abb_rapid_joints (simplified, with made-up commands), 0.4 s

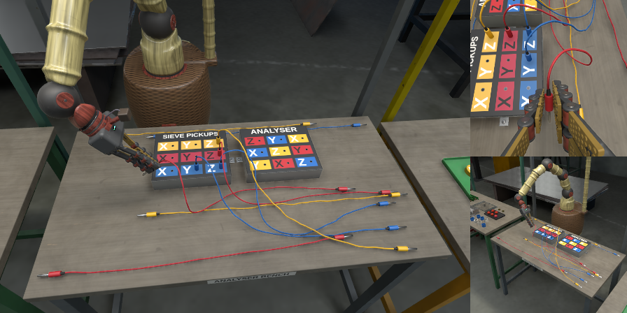R joints 17 19 25 90 38 63 50, 597 -9 152, 0 57 -82, 100 1 1, 13. Torso joints 187. Base. Camera 1169 145 809, -66 10 -75, 11 99 3
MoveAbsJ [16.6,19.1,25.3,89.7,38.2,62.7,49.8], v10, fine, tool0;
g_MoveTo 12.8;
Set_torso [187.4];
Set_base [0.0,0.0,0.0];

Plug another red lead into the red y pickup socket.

MoveAbsJ [18.0,18.7,29.2,93.7,53.0,70.7,38.3], v200, fine, tool0;
g_MoveTo 0.0;
Set_base [0.1,-0.2,0.0];
